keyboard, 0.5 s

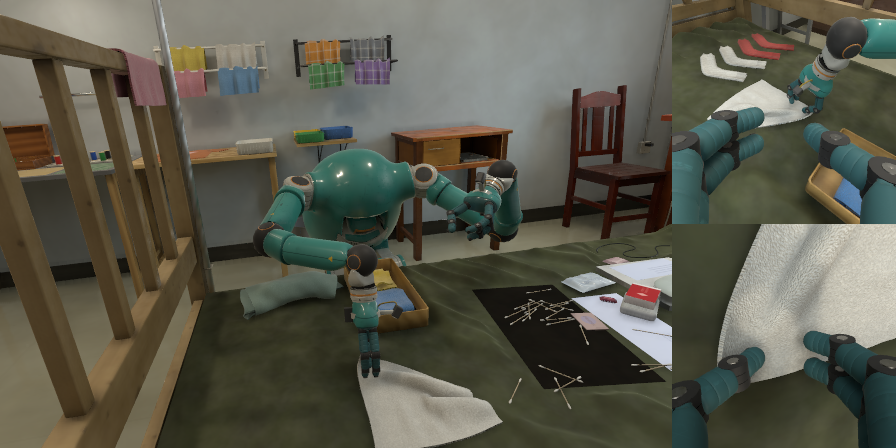R 36 571 692, 1 95 -32, 4 -32 -95, 29, tips 0 -23 145, 12 23 147, -12 23 147. L 284 326 859, -64 42 -64, -71 -1 71, 30, tips 0 24 145, 12 -23 146, -12 -23 146. Base. Camera 597, -2 32 95, 100 6 0

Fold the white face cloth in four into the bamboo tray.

R> a1 r14 w4 i4 q2 z18 thumb 0 -9 0 index 0 5 0 middle 0 5 0
